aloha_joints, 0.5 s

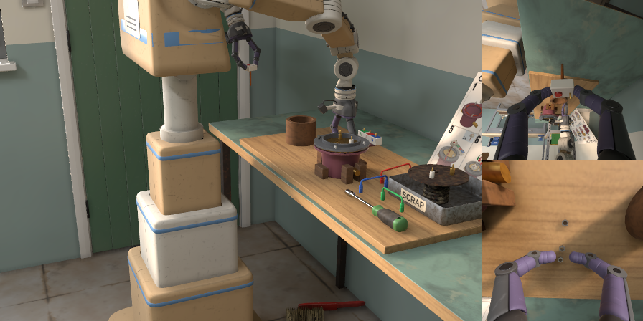R joints 78 3 -120 52 -58 8 55, 448 -166 38, 0 0 -100, 0 100 0, 18, tips 0 -18 130, 0 17 131. L joints 84 71 -91 124 -59 6 -22, 331 270 218, 13 -47 -88, 97 26 0, 31, tips 0 24 146, 0 -23 146. Torso joints 625. Base. Camera -440 -1599 591, 34 88 -34, 93 -37 -1
[1.471, 1.241, -1.583, 2.162, -1.032, 0.101, -0.389, 0.24, 0.000, 0.024, 0.146, 0.000, -0.023, 0.146, 1.367, 0.059, -2.100, 0.913, -1.011, 0.145, 0.957, 0.15, 0.000, -0.018, 0.130, 0.000, 0.017, 0.131, 0.625, 0.000, 0.000, 0.000]

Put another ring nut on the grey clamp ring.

[1.472, 1.241, -1.583, 2.162, -1.032, 0.102, -0.389, 0.12, 0.000, 0.012, 0.142, 0.000, -0.007, 0.141, 1.319, 0.036, -2.121, 0.836, -0.972, 0.154, 0.927, 0.15, 0.000, -0.017, 0.130, 0.000, 0.017, 0.131, 0.625, 0.000, 0.000, 0.000]
